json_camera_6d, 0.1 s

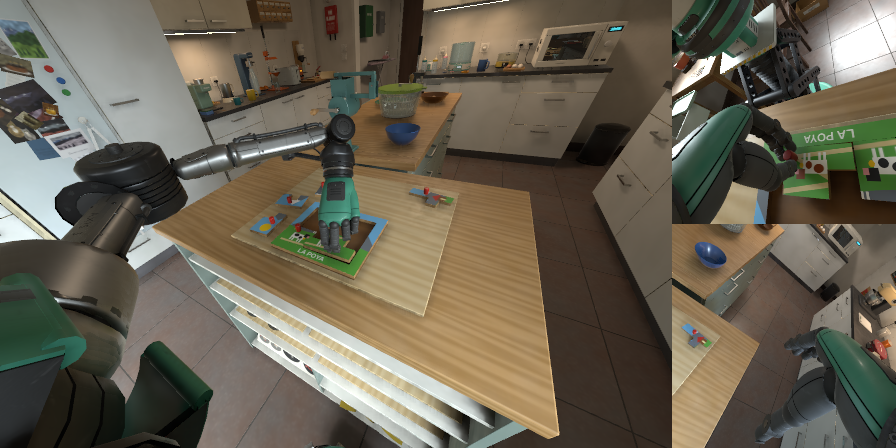R 305 -266 158, 9 77 63, 50 -58 64, 96, tips 15 -12 123, 21 106 124, 4 106 125, -13 107 122, -28 104 102. L -4 41 478, 8 78 62, 9 -63 78, 5, tips 15 -36 124, 24 -58 126, 7 -54 125, -10 -43 56, -22 -42 51. Base. Head 31 30. Camera 380, -9 -78 -62
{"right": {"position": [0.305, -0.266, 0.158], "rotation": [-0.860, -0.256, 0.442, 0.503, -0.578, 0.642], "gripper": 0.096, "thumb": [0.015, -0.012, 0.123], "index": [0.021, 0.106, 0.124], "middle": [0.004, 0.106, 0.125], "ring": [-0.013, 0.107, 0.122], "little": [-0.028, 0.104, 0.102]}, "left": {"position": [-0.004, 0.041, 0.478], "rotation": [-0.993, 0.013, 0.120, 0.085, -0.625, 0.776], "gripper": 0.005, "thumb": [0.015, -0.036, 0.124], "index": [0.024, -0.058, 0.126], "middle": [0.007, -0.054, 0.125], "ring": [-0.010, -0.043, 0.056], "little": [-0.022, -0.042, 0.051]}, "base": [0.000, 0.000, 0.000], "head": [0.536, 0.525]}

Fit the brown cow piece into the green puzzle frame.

{"right": {"position": [0.305, -0.266, 0.158], "rotation": [-0.860, -0.256, 0.442, 0.503, -0.578, 0.642], "gripper": 0.096, "thumb": [0.015, -0.012, 0.123], "index": [0.021, 0.106, 0.124], "middle": [0.004, 0.106, 0.125], "ring": [-0.013, 0.107, 0.122], "little": [-0.028, 0.104, 0.102]}, "left": {"position": [-0.003, 0.041, 0.478], "rotation": [-0.993, 0.014, 0.120, 0.085, -0.626, 0.776], "gripper": 0.000, "thumb": [0.016, -0.044, 0.121], "index": [0.023, -0.050, 0.123], "middle": [0.007, -0.052, 0.124], "ring": [-0.010, -0.043, 0.056], "little": [-0.021, -0.042, 0.052]}, "base": [0.000, 0.000, 0.000], "head": [0.536, 0.525]}
